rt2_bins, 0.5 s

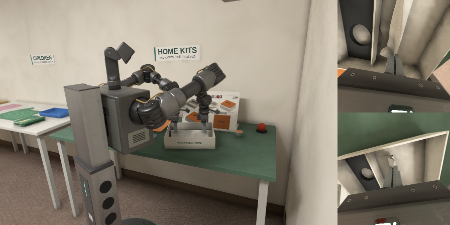R 569 -148 77, 0 0 -100, -77 -63 1, 2. L 453 -2 75, 0 0 -100, -77 -64 0, 2. Base. Camera -455 -939 594, 65 71 -29, 73 -68 -5

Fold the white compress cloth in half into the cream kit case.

0 91 98 99 128 128 128 255 91 98 99 128 128 128 255 128 128 128
